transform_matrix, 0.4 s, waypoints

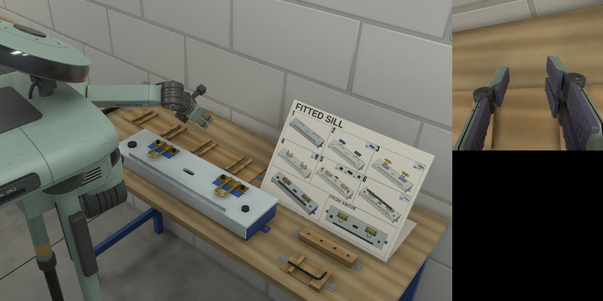R 728 211 92, 65 27 -71, 13 -96 -25, 42. Base. Camera -156 -898 976, 54 60 -59, 75 -67 1
matrix: 0.750 0.129 0.649 0.728 -0.073 -0.959 0.274 0.211 0.658 -0.253 -0.710 0.092; gripper: 0.042
base: 0.000 0.000 0.000

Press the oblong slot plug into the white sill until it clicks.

matrix: 0.750 0.129 0.649 0.728 -0.072 -0.959 0.274 0.211 0.657 -0.253 -0.710 0.092
base: -0.003 0.027 0.000
